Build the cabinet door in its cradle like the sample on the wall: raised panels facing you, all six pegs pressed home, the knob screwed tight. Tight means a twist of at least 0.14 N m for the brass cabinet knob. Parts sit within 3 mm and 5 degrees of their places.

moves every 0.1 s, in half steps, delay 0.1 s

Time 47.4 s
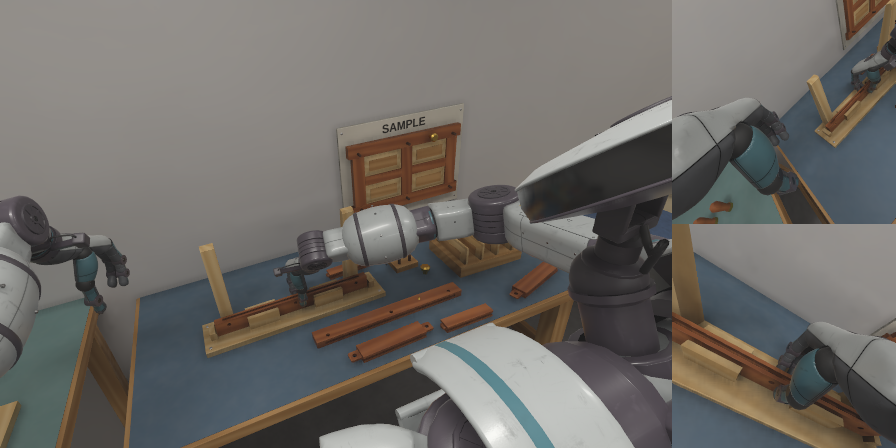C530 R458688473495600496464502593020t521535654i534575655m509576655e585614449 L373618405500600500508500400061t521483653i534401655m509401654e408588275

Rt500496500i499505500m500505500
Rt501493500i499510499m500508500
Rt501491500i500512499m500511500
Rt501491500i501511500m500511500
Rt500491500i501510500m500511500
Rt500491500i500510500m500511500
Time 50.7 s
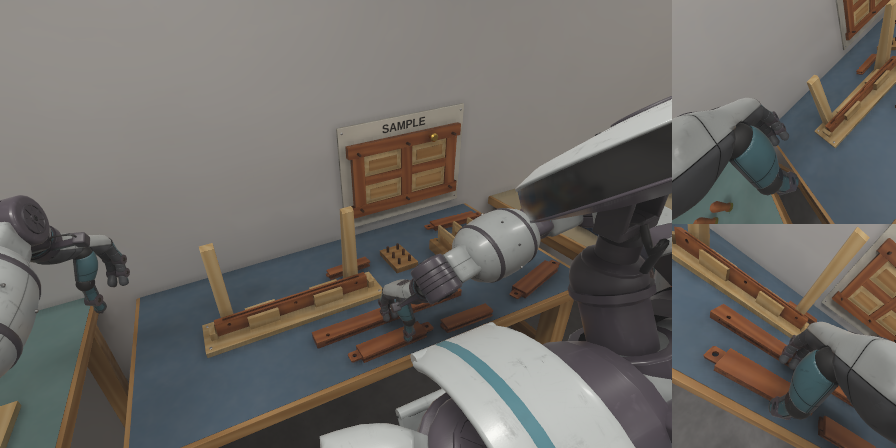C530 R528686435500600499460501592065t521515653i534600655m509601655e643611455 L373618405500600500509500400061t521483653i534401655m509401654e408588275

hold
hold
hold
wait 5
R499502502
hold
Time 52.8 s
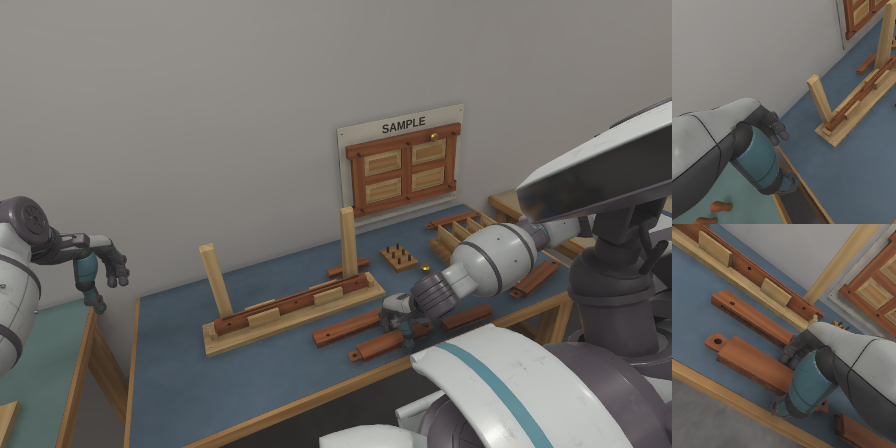C530 R527697435500600499461501592065t521515653i534600655m509601655e642617454 L373618405500600500508500400061t521483653i534401655m509401654e408589275

R500502500
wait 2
Rt500505500i500496500m500496500
Rt500507500i500495500m500495500
Ri500495500m500495500
Ri500495500m500495500
Rt500505500i500495500m500495500
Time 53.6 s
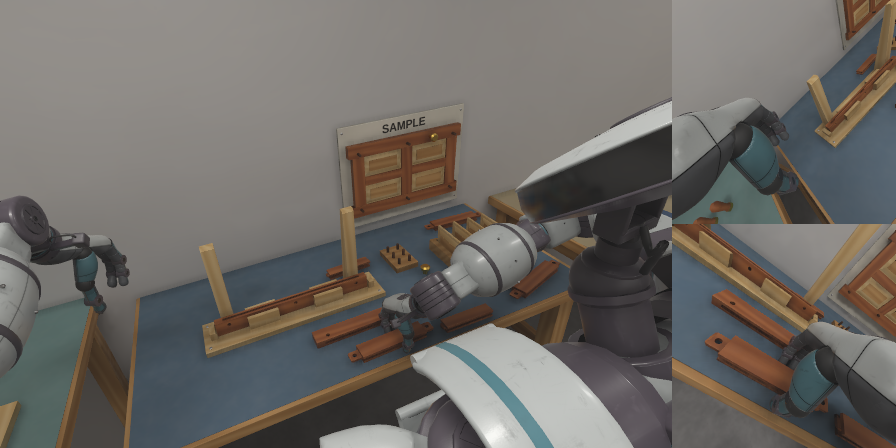C530 R527697435500600499461501592056t521519654i534595655m509596655e642617454 L373618405500600500509500400061t521483653i534401655m509401654e408589275

Ri500494500m500495500
Rt500505500i500494500m500495500
Rt500505500i500494500m500495500
Rt500506500i500499500m500495500
Rt500506500m500495500
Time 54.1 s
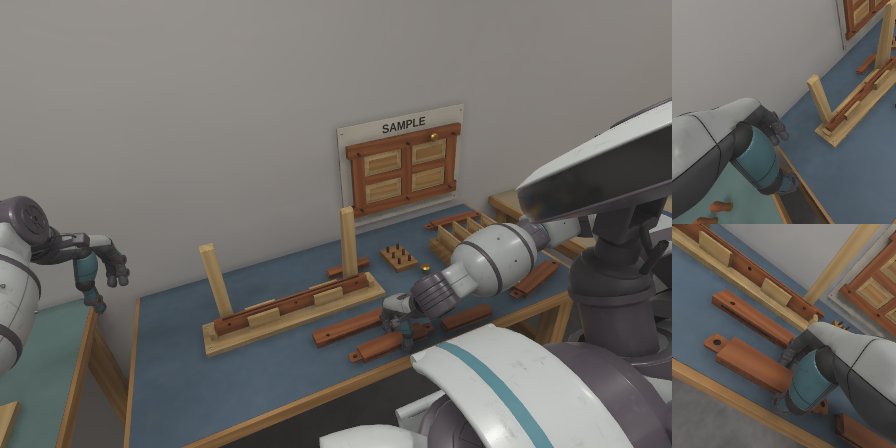C530 R527697435500600499461501592044t521522654i534587655m509587655e642617454 L373618405500600500508500400061t521483653i534401655m509401654e408589275

Rt500507500m500495500
Rt501507499i499496499m500498499
Rt501517496i499491498m500494497
Rt502526493i499487497m500489495
R501488503t502527493i499487497m499488495
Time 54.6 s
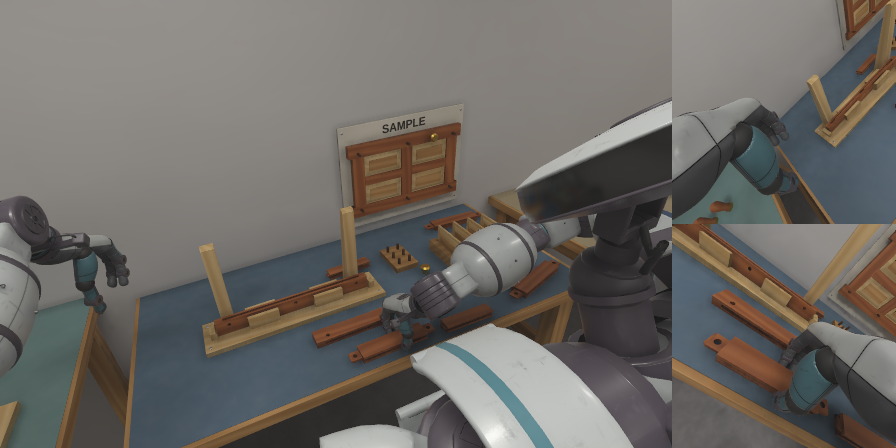C530 R527697435500600499461501592039t521526653i534586654m509585654e643617454 L373618405500600500508500400061t521483653i534401655m509401654e408589275

R501464503m499487496
R490444502504498500500t502526494i498487497
R471440499511492496500e463462511
R444446496521484490500e420456516
R414452497532476485500e385458516
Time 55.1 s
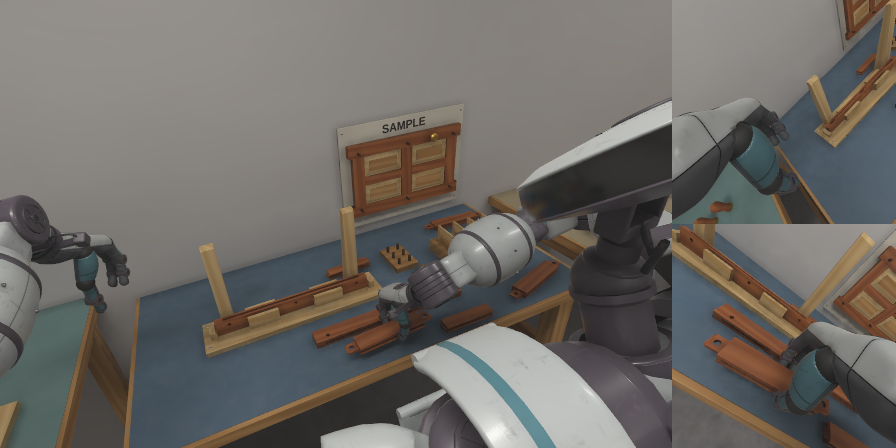C530 R524687436501600504457497590038t521526653i533585654m509585654e640613455 L373618405500600500509500400061t521483653i534401655m509401654e408589275

R392458497540470482500e360458511
R381456496545466482500e350448501
R379458495547464481500e352444491
R381456496547464481500e360440481
R383456497547464481500e370440473
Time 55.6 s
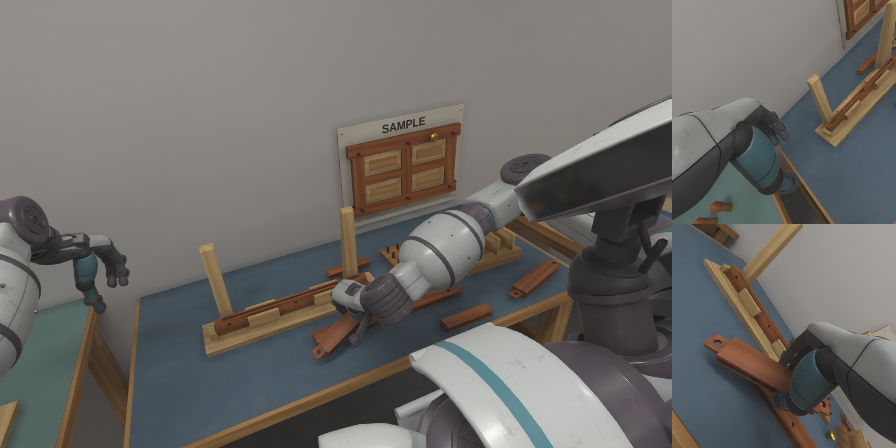C530 R496675437510590542432476569038t521526653i533585654m509585654e606600456 L373618405500600500509500400061t521483653i534401655m509401654e408588275

R383458497547464481500e380440467
R383460497547464483500e391440463
R385460498547464483500
R386460501547464481500e427482468
R386456503547462481500e451522478
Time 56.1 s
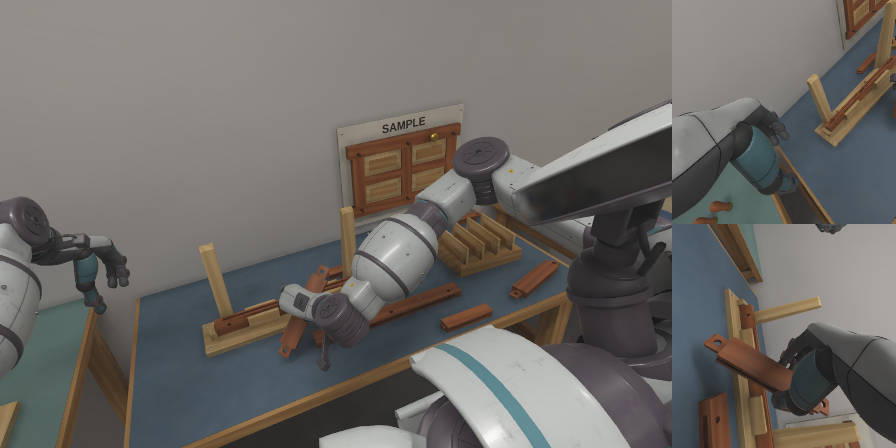C530 R466664439504563578410468531038t521526653i533585654m509585654e575586447 L373619405500600500508500400061t521483653i534401655m509401654e408589276

R390462505546462480500e470558487
R391464508545464482500e483574494
R389464507547464483500e487580491
R391464508547462481500e491580491
R396462511545464482500e494572490
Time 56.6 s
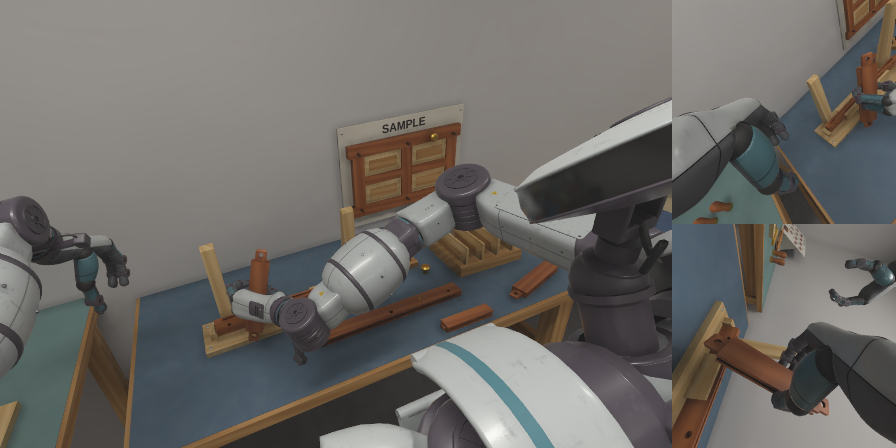C530 R435652440484527595402481489038t521526653i533585654m509585654e564598442 L373618405500600500508500400061t521483653i534401655m509401654e408589275

R407470512541468485500e496572489
R423480520533472488500e498560490 L500498500
R442494531522480491500e502550492
R461508538513488496500e505548494
R475516537507492499500e508554493
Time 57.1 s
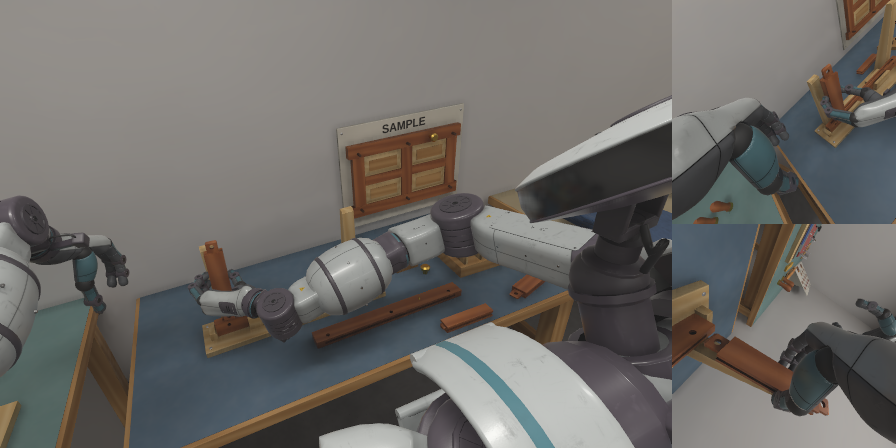C530 R413645444465503594406499465038t521526653i533585654m509585654e561614438 L373618405500600500509500400061t521483653i534401655m509401654e408588275

R488516528503496499500e511546496
Re507524499
R502502505
hold
hold
